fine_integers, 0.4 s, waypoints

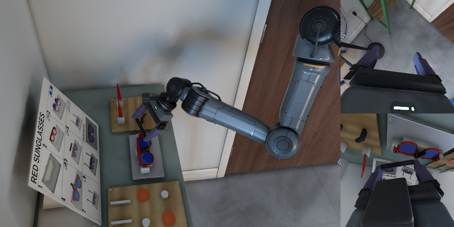R 341 -642 918, 44 -42 -79, 41 88 -23, 89. L 476 47 945, -10 -51 -85, -97 25 -3, 94. Base. Camera 951 -109 1811, -58 -40 -71, -60 80 4
34076,-64238,91791,4573,25109,-4695,8875,47559,4666,94527,16321,-21303,4983,9400,0,0,0

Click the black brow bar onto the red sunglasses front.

36634,-62490,91313,6234,21412,-5109,7877,47553,4642,94536,16317,-21298,4990,9400,6,1,1
